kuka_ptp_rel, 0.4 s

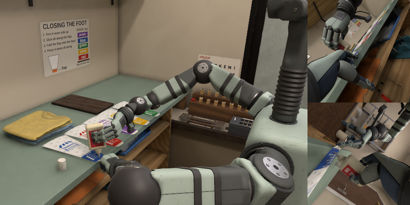R joints 116 11 32 78 -43 -17 -136, 600 87 880, 72 63 -31, -66 75 2, 23, tips 11 18 105, 17 54 106, 3 53 106, -10 53 103. L joints 113 52 45 123 -4 31 -79, 534 110 776, 43 -26 -87, -73 46 -50, 61, tips 12 10 103, 13 -89 104, 5 -37 63, -9 -34 55. Torso joints 533. Base. Camera 77 784 1331, 39 -85 -35, -90 -43 4

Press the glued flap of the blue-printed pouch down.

R: GRIP(8.1)
L: PTP_REL {A1 2.11, A2 -0.13, A3 0.49, A4 -0.05, A5 2.48, A6 -0.79, A7 2.39}
L: GRIP(60.5)
